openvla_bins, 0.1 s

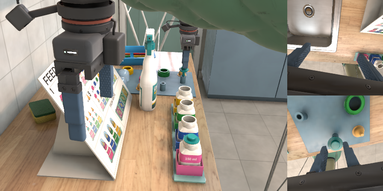R 161 -128 1143, -2 88 48, 7 -47 88, 36. L -73 19 430, -2 88 48, 20 -46 86, 110. Base. Camera 1430, 2 -88 -48

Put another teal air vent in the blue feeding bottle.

128 131 129 128 128 128 84 128 128 128 128 128 128 255 128 128 128
